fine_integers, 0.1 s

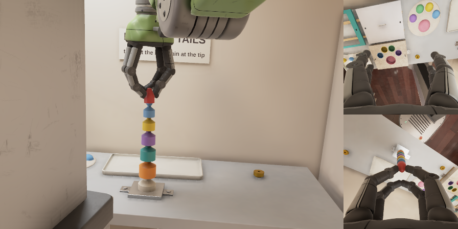R 414 1 998, -1 1 -100, -64 77 1, 10, tips 19 -10 146, 18 16 146, -18 6 143, -18 -4 143. L 386 344 988, 0 0 -100, 0 -100 0, 126, tips 18 74 147, 18 -74 147, -18 -74 147, -18 74 147. Base. Camera -271 -229 1115, 94 24 -23, 26 -97 4
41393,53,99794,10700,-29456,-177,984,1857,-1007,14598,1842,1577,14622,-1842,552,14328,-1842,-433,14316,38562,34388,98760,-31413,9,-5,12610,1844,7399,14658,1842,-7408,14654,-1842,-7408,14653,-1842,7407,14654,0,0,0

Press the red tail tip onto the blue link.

41266,-23,98246,10689,-29433,-193,0,1846,1331,13283,1842,-1974,12654,-1842,-1919,12743,-1842,2081,12657,38632,34379,98708,-31417,5,29,12610,1844,7402,14656,1842,-7409,14653,-1842,-7409,14653,-1842,7409,14653,0,1,-1
